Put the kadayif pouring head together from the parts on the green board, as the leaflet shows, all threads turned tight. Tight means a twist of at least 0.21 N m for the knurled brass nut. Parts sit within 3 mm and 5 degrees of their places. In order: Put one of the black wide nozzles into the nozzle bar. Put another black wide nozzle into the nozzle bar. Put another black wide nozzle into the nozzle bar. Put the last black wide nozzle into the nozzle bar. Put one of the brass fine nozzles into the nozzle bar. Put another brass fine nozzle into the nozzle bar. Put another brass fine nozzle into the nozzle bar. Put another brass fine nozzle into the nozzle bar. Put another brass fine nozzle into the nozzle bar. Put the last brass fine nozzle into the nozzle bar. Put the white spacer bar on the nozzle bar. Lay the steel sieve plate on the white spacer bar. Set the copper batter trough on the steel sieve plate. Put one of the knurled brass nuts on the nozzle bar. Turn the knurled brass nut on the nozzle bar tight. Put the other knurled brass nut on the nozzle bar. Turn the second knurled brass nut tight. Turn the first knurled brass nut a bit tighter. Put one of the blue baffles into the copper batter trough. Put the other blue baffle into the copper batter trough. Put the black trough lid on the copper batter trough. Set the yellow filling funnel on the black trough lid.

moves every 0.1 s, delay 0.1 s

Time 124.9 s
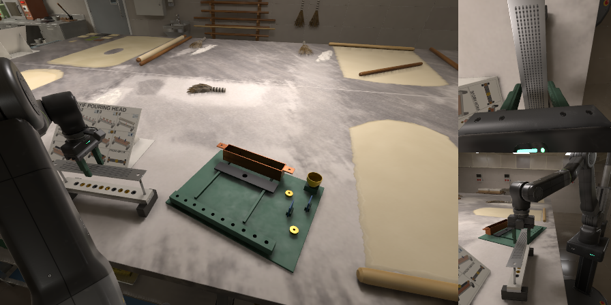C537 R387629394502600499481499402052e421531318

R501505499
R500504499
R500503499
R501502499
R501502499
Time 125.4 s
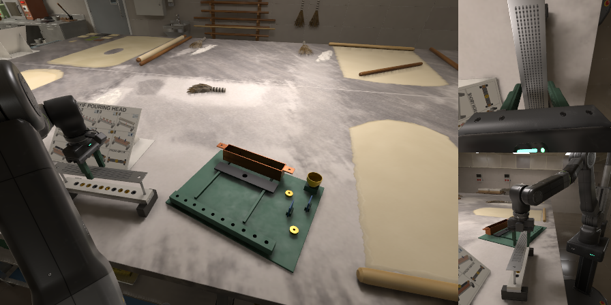C537 R387632394503600499481499402052e420532319

R500503499
R500503499
R500502498
R501500498
hold
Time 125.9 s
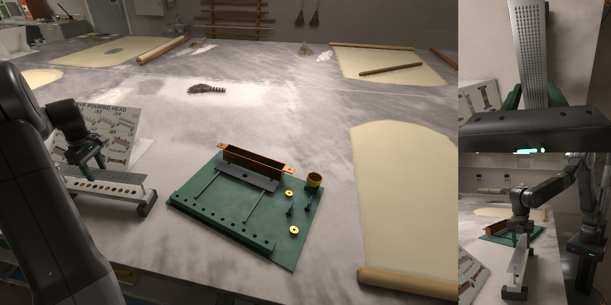C537 R387634394503600499481499402052e420533320

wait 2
R500499499
R500500499
R500502499
R500503499
R501503499
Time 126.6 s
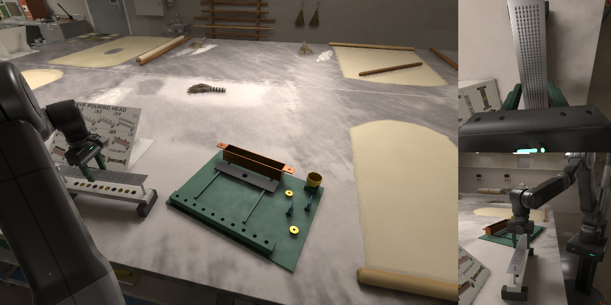C537 R387635394503600499481499402052e419533320

R501503499
R501503499
R500503499
R500503499
R500502499
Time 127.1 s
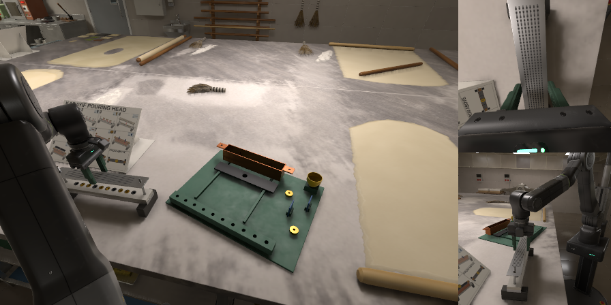C537 R387638394503600499481499402052e419534321

hold
hold
hold
R500511498501500501500
R500523498501500503500
